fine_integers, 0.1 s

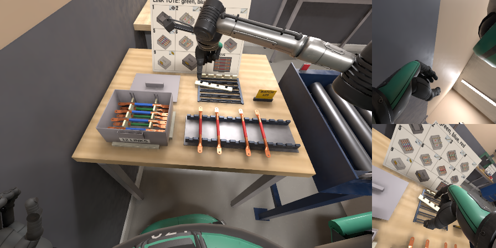R 600 -159 136, 0 1 -100, 92 -40 0, 47, tips 15 4 125, 15 88 124, 6 44 74, -10 40 66, -22 39 59. L 205 245 193, 65 -45 61, -16 -87 -46, 21, tips 15 -29 124, 21 -64 126, 4 -65 125, -12 -65 122, -28 -67 110. Base. Head -10 49. Camera 114 -13 480, 58 -11 -81, -17 -99 1
60045,-15856,13604,-26208,-17237,-75,4671,1513,430,12518,1475,8807,12431,646,4395,7442,-990,4003,6575,-2152,3887,5915,20489,24462,19272,-11191,7920,-28045,2083,1510,-2894,12433,2096,-6449,12563,408,-6504,12541,-1244,-6526,12166,-2783,-6740,10960,0,0,0,-1683,8500

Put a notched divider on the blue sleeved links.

62279,-19580,9772,-26407,-17040,-174,3950,1513,830,11818,1575,7707,10731,644,4388,7445,-993,3984,6524,-2123,3870,5840,20501,24476,19271,-11186,7922,-28045,2086,1522,-2895,12437,2094,-6451,12565,407,-6501,12544,-1245,-6522,12169,-2779,-6728,10959,1,4,0,-1681,8497
